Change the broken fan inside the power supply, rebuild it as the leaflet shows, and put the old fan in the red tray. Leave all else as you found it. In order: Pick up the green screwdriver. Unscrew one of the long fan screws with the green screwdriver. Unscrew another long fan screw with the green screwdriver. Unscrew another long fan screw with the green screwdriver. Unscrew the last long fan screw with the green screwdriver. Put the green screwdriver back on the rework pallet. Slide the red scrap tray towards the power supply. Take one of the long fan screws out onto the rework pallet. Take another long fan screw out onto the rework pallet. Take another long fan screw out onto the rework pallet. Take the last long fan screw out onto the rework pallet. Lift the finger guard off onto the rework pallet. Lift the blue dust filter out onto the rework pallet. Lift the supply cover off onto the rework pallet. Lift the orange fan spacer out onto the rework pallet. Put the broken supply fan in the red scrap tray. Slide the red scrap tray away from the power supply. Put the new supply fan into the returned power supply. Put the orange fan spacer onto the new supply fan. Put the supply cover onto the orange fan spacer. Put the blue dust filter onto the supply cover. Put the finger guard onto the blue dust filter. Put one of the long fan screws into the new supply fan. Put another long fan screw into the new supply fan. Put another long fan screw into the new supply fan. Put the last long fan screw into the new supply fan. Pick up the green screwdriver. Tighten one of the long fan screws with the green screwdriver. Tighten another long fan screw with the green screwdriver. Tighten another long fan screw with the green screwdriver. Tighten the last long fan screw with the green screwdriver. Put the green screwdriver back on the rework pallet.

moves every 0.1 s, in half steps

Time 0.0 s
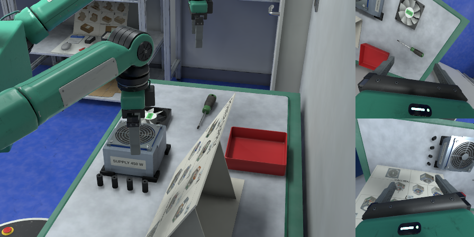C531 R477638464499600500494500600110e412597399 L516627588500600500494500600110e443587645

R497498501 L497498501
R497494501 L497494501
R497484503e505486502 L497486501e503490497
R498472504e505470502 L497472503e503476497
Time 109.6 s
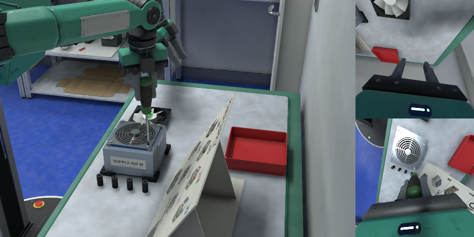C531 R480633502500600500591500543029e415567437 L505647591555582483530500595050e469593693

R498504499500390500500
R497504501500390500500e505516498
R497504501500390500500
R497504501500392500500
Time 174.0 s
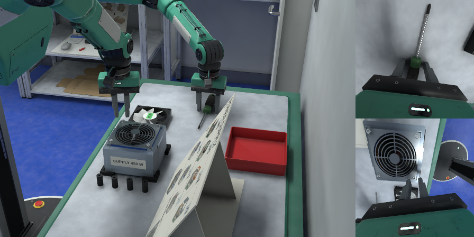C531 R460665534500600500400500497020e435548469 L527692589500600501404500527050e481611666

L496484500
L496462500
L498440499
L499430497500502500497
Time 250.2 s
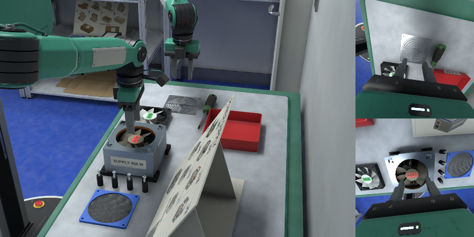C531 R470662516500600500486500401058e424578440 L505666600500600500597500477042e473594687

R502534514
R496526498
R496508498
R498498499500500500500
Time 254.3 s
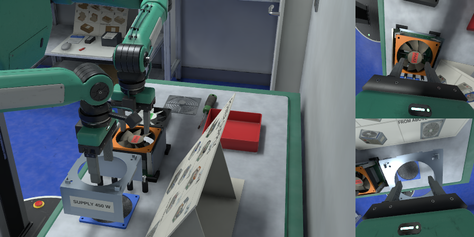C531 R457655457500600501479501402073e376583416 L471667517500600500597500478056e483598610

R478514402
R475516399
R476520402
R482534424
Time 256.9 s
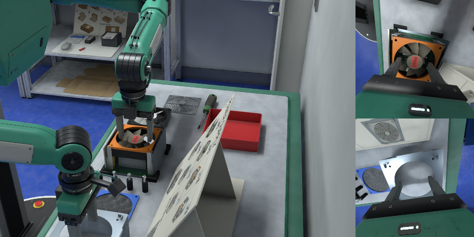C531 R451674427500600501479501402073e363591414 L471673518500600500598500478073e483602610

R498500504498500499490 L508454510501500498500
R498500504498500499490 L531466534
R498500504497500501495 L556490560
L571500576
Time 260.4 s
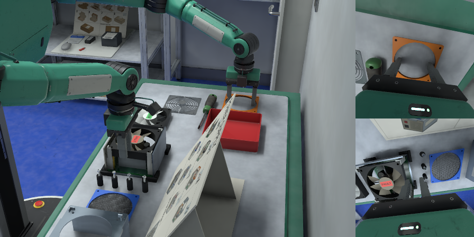C531 R466671497500600500478500402026e410584429 L557692601500600500597500477073e484611655

L497498501500500500490
L497498501500500500495
hold
hold
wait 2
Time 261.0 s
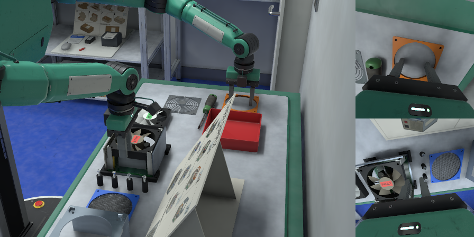C531 R466671497500600500478500402026e410584429 L557692601500600500597500477058e484611654

L497492501
L497468501
L494444499501498498500
L476436485500488500500
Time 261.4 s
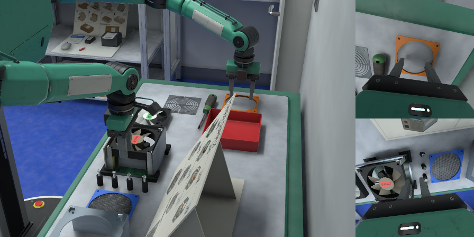C531 R466671497500600500478500402026e410584429 L556684601500600500598500479058e484608657

L454444466500476500494e501468513
L433460450500464500500e498472514
L418474439500456500492e499482508
L413482434499452502500e501488498
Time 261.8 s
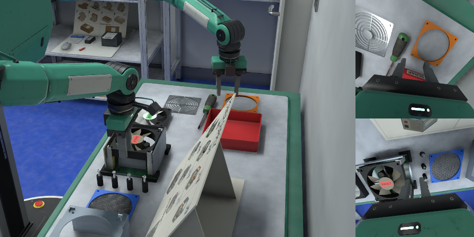C531 R466671496500600500478500402026e410584429 L541676589501600500600499508049e483602661

L413482434499450502496
L411482434499450502500
L411482434499452502496
L411482434499452502500e507494470
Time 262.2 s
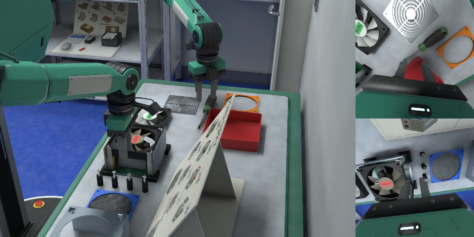C531 R466671496500600500478500402026e410584429 L522673575500600500590499544041e484600659

L411482434499452502496e509490467
L412482432500452500500e508494462
L413484434500452500497e508498458
L413480434499452502500e507494455
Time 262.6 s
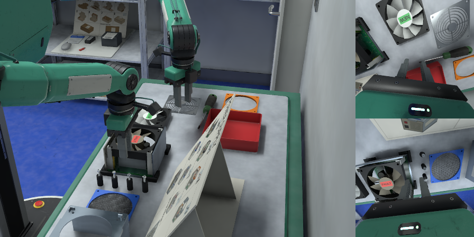C531 R466671496500600500478500402026e410584429 L503669560501600500568499573033e485597652

L412484436499452502496e507496450
Re504498502 L413482434500452500500
L414482437500452500497
L418484439499454502500
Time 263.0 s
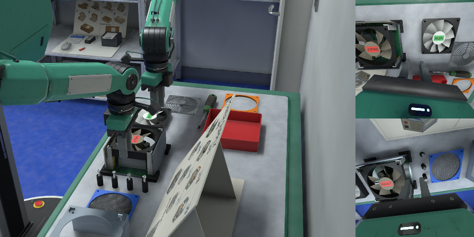C531 R466671496500600500478500402026e411584429 L484666545501600500537499593026e487595639

L425496447499458502500
L455516469498474499500
L483534490
L497526501
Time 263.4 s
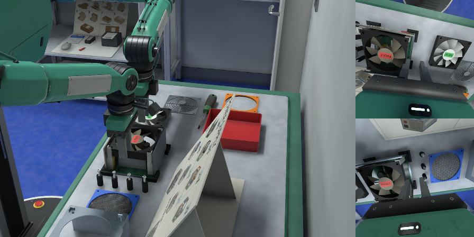C531 R466671496500600500478500402026e411584429 L476670539501600500522500598026e487598631

L498508504499500502500
L499498502
hold
hold
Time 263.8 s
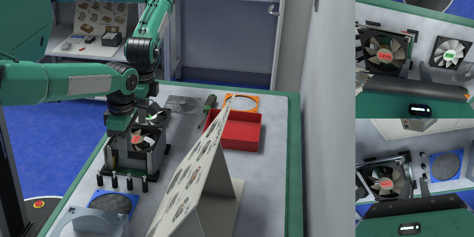C531 R466671496500600500478500402026e411584429 L476670539500600500522500598026e487599631

hold
L498498504
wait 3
R499514502 L500514504
R500528504 L500528504
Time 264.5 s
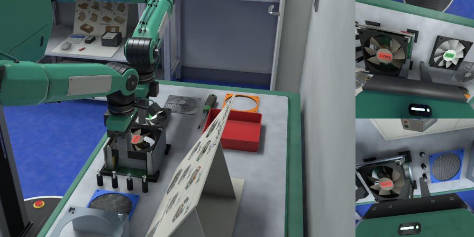C531 R466673496500600500478500402026e411585429 L476672539500600500522500598026e486600631

R500534504 L500534504
R499530502 L498530504
R497516501 L498518504
R497504503500500500519 L499504502501500498518
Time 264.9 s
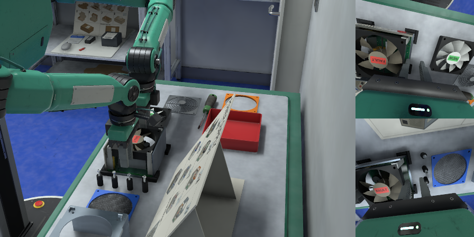C531 R466679496500600500478500402026e412588430 L476678540500600500522500598026e486604631

hold
R498498504500498500500 L497498503500498500500
hold
R500498509501500498500 L497498497497502501500
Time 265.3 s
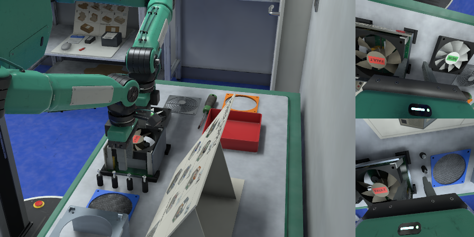C531 R466679496500600499479499402043e412588430 L476678540501600501521499598043e486604631

hold
hold
R499476508 L495476496
R499452508 L495454496e502476496
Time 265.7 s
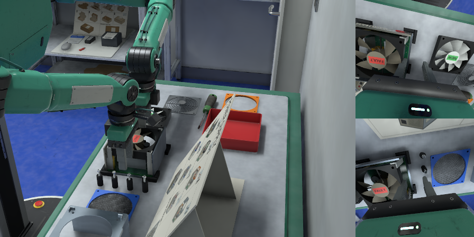C531 R466679496500600499478499402044e412587429 L476678540500600501522499598043e486603631

R500438509e494470499 L497440497e503464499
R508438512e500470504 L504438500
R537448525e526474520 L534446513
R570460540 L565460527
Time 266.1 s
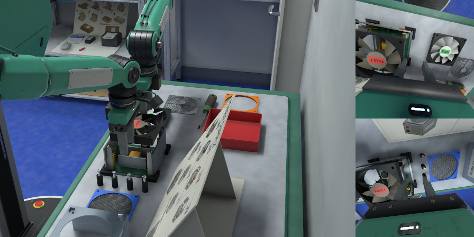C531 R467667496500600499478499402043e412581431 L478666541501600501522499597043e487596634

R587466550502500501500 L584468538
R588470553 L586472539
R587470550 L585470536
R585468549 L583468535
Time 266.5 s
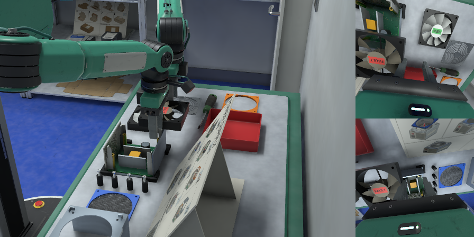C531 R488660506499600499478499402043e427579442 L499659550500600501522499598043e487593642

R587468550 L585468536e498486519
R589468551 L586470537
R591470552 L586470537
R589470551 L585470536
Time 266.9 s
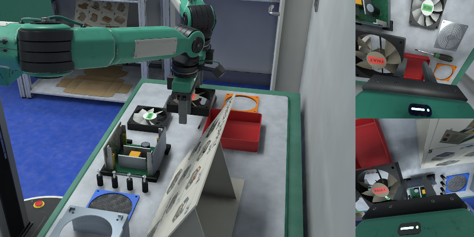C531 R505655514499600499478499402044e439579456 L516654558500600501522499598043e486591647

R589470551 L585470536
R587470550 L585472534498500499500e502494486
R583476549 L582476533e504494477
R576484545 L575484529e503500473
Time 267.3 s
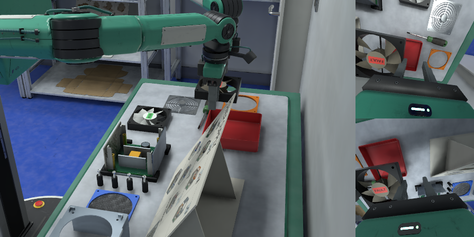C531 R525649522499600499478499402044e450580474 L536649567500600501522499598043e486589646

R563506540 L559504525e503510475
R547526532 L544524515
R531550525 L527550508
R517570516 L513570499
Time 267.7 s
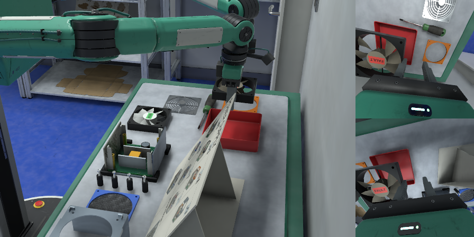C531 R539655529499600499478499402044e455587489 L549654574500600501522499598043e486593643

R508586512 L502586495
R502590510 L497590492e498546479
R499576508 L495576491
R497554507 L493554490
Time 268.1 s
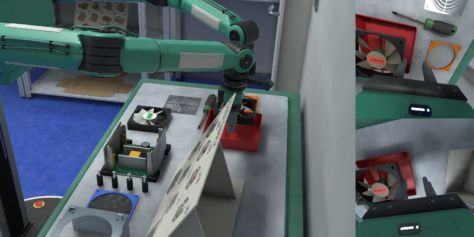C531 R540674529499600499478499402044e456598493 L551673574500600501522499598043e486602641

R496528509 L493528492
L494506493
hold
hold
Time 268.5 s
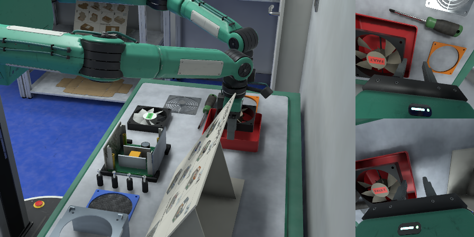C531 R540678529500600499478499402044e456601493 L550677574500600501522499598043e486604641

hold
hold
hold
R491510509 L488510492
R486524511 L484524493
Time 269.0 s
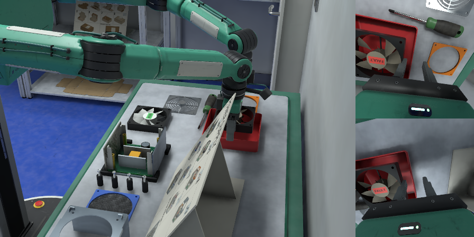C531 R539680529500600499478499402044e456601493 L550679574500600501522499598043e486605641

R491530511 L486532492
R496532509 L493532492
R496532509 L493530490
R498526510 L493526490
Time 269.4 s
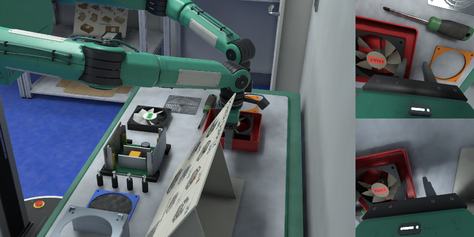C531 R539687530500600499478499402044e456605494 L549686574500600501522499598043e486609640

R498516510 L493516490
R496510509 L493510490
R497506507 L493506490
R497506507 L493506490
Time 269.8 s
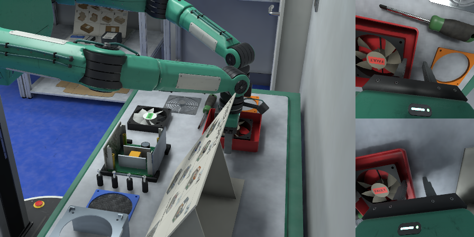C531 R539691530500600499478499402044e456608495 L549690574500600501522499598043e485611640

hold
L495502491
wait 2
L495500491
R499498508503498499482 L495498491500500500483
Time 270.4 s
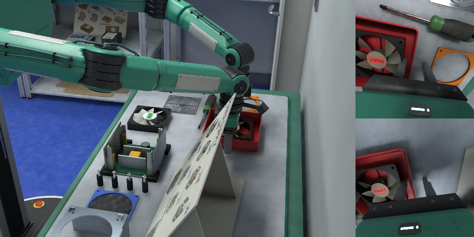C531 R539691530500600499478499402044e456608495 L549690574500600500522500598043e485612640

hold
hold
hold
R496496500
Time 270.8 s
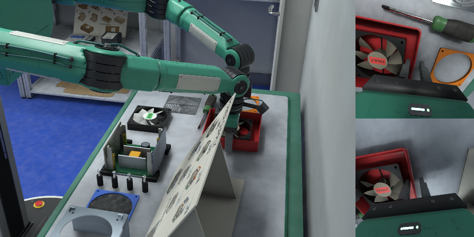C531 R539691531501600500479500402026e456608495 L549690573500600500522500598026e485612639

hold
R496494498 L496496500498500499497
R496474498 L487494501498500490500
R496452500 L477490503497500481500e497484545
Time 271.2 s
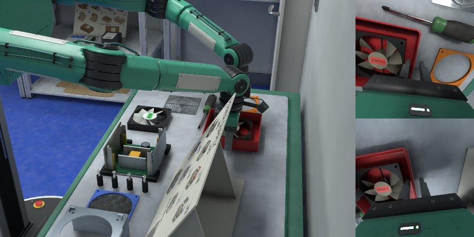C531 R539690531500600500479500402026e456607494 L548690573501600500522500598026e485611642

R490438502 L470488504495500478500e496480553
R476440505 L467488505495500478500
R446462513 L470490504495500478495
R416488521e487466446 L475492502496500480500
